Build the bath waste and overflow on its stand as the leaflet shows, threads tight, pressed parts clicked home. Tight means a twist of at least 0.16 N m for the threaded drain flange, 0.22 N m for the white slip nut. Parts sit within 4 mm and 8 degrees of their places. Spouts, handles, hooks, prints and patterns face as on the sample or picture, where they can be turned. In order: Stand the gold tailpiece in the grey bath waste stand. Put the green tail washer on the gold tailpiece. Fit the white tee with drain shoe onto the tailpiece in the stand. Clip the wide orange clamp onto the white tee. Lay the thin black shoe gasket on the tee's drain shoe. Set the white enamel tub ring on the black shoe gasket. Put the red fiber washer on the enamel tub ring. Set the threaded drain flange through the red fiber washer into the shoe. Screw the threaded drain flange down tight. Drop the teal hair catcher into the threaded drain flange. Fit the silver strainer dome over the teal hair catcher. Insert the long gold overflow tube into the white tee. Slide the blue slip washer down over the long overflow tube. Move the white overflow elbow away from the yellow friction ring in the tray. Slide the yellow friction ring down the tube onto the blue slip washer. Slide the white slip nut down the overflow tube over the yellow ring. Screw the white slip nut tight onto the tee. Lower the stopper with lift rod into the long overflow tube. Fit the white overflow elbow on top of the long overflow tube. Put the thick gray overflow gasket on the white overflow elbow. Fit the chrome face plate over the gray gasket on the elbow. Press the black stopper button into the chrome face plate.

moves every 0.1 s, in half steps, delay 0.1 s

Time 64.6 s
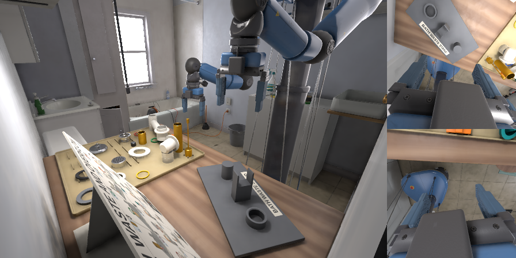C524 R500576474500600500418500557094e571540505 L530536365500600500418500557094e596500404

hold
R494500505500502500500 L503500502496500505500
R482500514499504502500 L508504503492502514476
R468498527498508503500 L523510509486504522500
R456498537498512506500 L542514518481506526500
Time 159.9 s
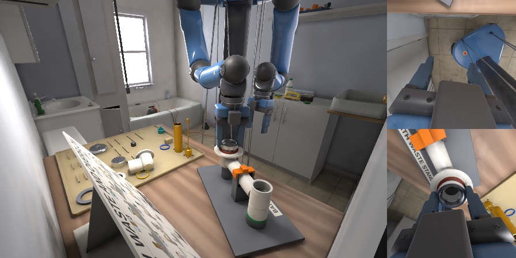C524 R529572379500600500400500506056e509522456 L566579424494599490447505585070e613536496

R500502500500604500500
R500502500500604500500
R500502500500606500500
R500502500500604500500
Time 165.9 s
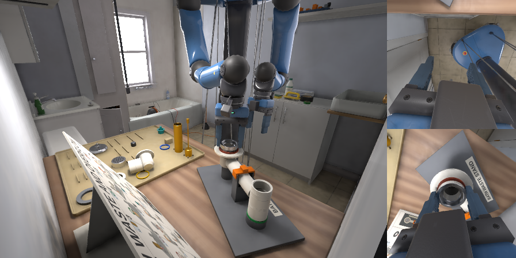C524 R529572379500600500596500473056e509522456 L566579424494599490447505585070e613536496

R500500500500604500500
R500500500500606500500
R500500500500608500500
R500500500500608500500
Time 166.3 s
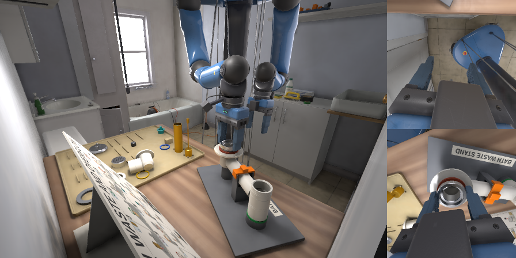C524 R529572379500600500547500412056e509522456 L566579424494599490447505585070e613536496

R500500500500606500500
R500500500500606500500
R500500500500606500500
R500500500500608500500
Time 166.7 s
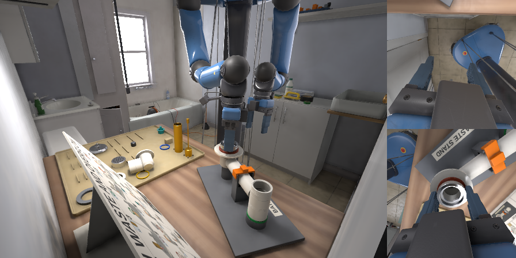C524 R529572379500600500467500405056e509522456 L566579424494599490447505585070e613536496

R500500500500608500500
R500500500500606500500
R500500500500606500500
R500500500498608501500
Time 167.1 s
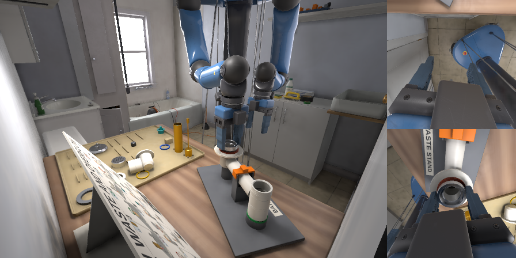C524 R529572379500600500408500460056e509522456 L566579424494599490447505585070e613536496

R500500500498608501500
R500500500500606500500
R500502500500606500500
R500500500500608500500
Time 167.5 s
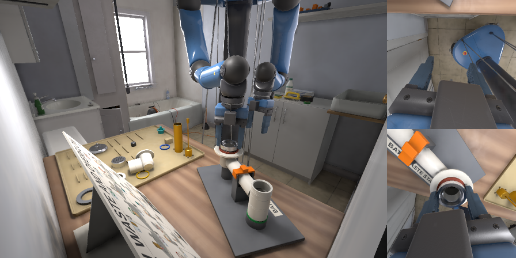C524 R529572379500600500408500540056e509522456 L566579424494599490447505585070e613536496

R500500500500608500500
R500500500500606500500
R500500500500606500500
R500500500500606500500
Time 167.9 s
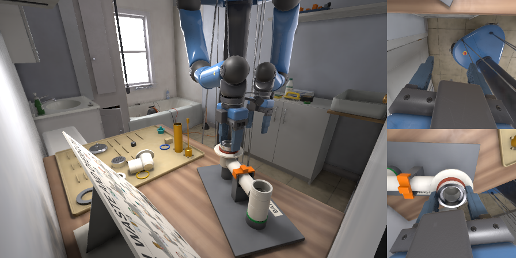C524 R529572379500600500467500594056e509522456 L566579424494599490447505585070e613536496

R500500500500606500500
R500500500500608500500
R500500500500608500500
R500502500500604500500
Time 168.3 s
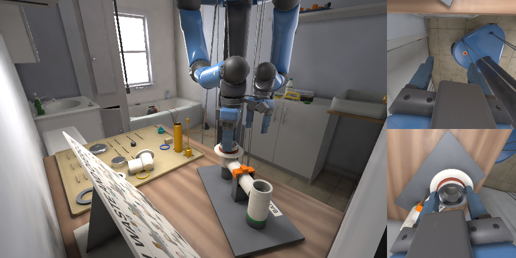C524 R529572379500600500547500588056e509522456 L566579424494599490447505585070e613536496

R500500500500590500500
R500500500500572500500
R500500500500542500500
hold
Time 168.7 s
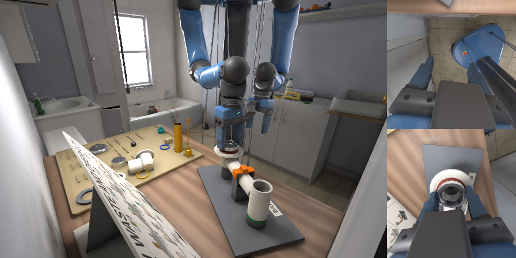C524 R529573379500600500590500544056e509522456 L566579424494599490447505585070e613536496

hold
R500500500500500500510
R500500500500500500509
hold
hold
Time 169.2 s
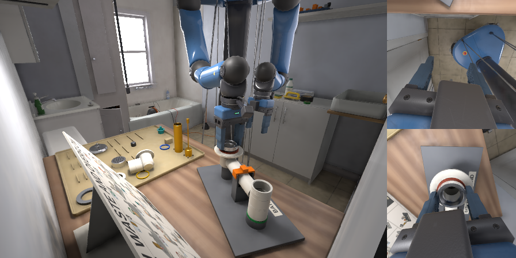C524 R529573379500600500591500542057e509522456 L566579424494599490447505585070e613536496

R500500500500494500500
R500500500500470500500
R500498500500442500500
R500498500500416500500
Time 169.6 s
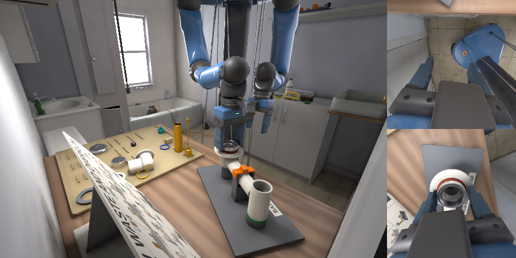C524 R529573379500600500586500551065e509522456 L566579424494599490447505585070e613536496

R501498502500400500500
R501500502500396500500
R500500500500394500500
R500500500500392500500
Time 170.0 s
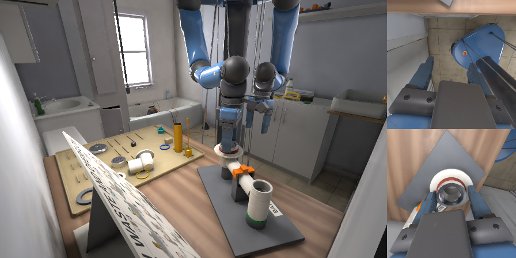C524 R529573379500600500531500595065e509522456 L566579424494599490447505585070e613536496

R498500501500394500500
R498500501500394500500
R500498500500394500500
R500498500500392500500
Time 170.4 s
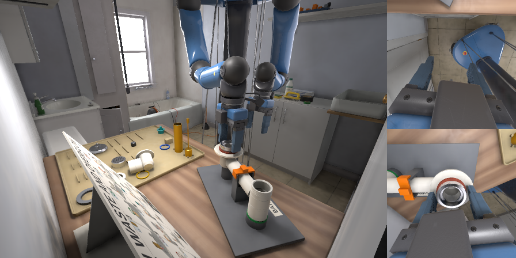C524 R529573379500600500452500587065e509523456 L566579424494599490447505585070e613536496

R501500502500392500500
R500500503500394500500
R500500500500394500500
R499500498501392502500
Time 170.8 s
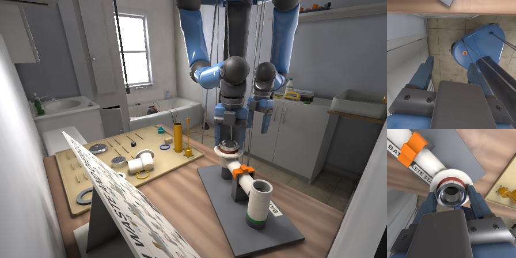C524 R529573379500600500403500524065e509523456 L566579424494599490447505585070e613536496

R500498500501392502500
R500498500500394500500
R500500500500394500500
R498500501500394500500
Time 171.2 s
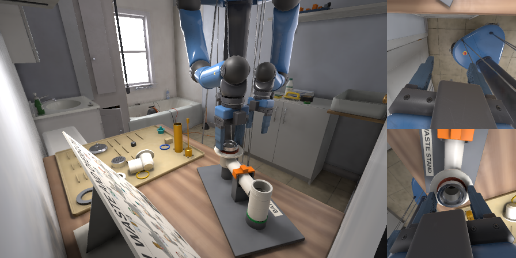C524 R529572379500600500417500444065e509522456 L566579424494599490447505585070e613536496

R500500500500394500500
R500500500500394500500
R500500500500392500500
R500500500500392500500
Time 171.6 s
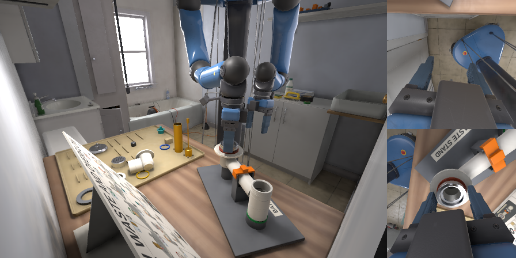C524 R529573379500600500484500401065e509523456 L566579424494599490447505585070e613536496

R500498500500394500500
R500498500500394500500
R500500500500394500500
R500500500500392500500
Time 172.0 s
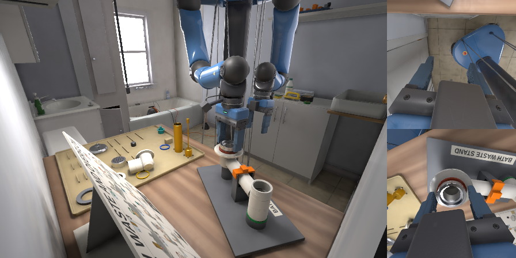C524 R529572379500600500562500421065e509523456 L566579424494599490447505585070e613536496

R500498500500396500500
R500500500500410500500
R500500500500428500488
R500500500500460500500
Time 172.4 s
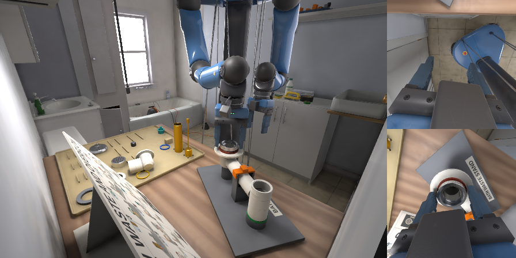C524 R529573379500600500599500487065e509522456 L566579424494599490447505585070e613536496

R500498500500488500500
hold
hold
hold
